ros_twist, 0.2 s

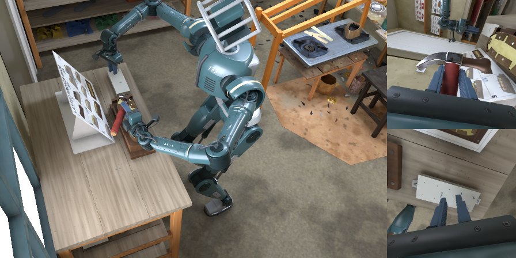R 453 -379 96, 0 0 -100, 50 -87 -1, 20. L 507 25 245, 15 -99 -3, 2 3 -100, 30. Base. Camera 763 1140 1476, -30 -57 -77, -91 40 7

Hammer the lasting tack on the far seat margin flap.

right_twist: {linear: {x: -0.011, y: -0.112, z: -0.078}, angular: {x: 0.00, y: 0.00, z: 0.00}}
right_gripper: {position: 0.020}
left_twist: {linear: {x: 0.000, y: 0.000, z: 0.000}, angular: {x: 0.00, y: 0.00, z: 0.00}}
left_gripper: {position: 0.000}
cmd_vel: {linear: {x: 0.000, y: 0.000}, angular: {z: 0.00}}
